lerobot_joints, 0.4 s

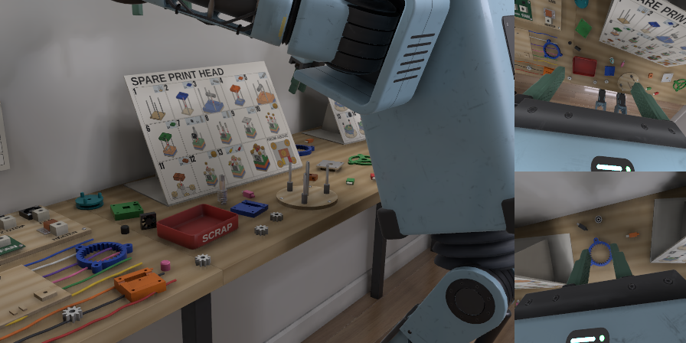R joints 118 56 -103 102 -104 67 -130, 571 -309 182, 39 1 -92, 1 -100 0, 33. L joints 128 39 -77 88 -75 115 -125, 488 231 409, 0 0 -100, 0 -100 0, 110. Torso joints 464. Base. Camera -379 937 429, 63 -71 -30, -75 -66 0
{"right_j1.pos": 117.9, "right_j2.pos": 55.5, "right_j3.pos": -103.3, "right_j4.pos": 102.1, "right_j5.pos": -103.7, "right_j6.pos": 67.0, "right_j7.pos": -130.5, "right_grip.pos": 30, "left_j1.pos": 128.1, "left_j2.pos": 38.5, "left_j3.pos": -76.6, "left_j4.pos": 87.9, "left_j5.pos": -74.8, "left_j6.pos": 115.1, "left_j7.pos": -125.4, "left_grip.pos": 100, "t1.pos": 464.3, "forward.pos": 0.0, "left.pos": 0.0, "turn_left.pos": 0.0}

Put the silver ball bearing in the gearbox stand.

{"right_j1.pos": 117.8, "right_j2.pos": 55.8, "right_j3.pos": -103.3, "right_j4.pos": 102.1, "right_j5.pos": -103.8, "right_j6.pos": 66.8, "right_j7.pos": -130.6, "right_grip.pos": 30, "left_j1.pos": 128.1, "left_j2.pos": 38.4, "left_j3.pos": -76.6, "left_j4.pos": 88.0, "left_j5.pos": -74.7, "left_j6.pos": 115.2, "left_j7.pos": -125.2, "left_grip.pos": 100, "t1.pos": 464.3, "forward.pos": 6.9, "left.pos": 11.1, "turn_left.pos": 0.0}
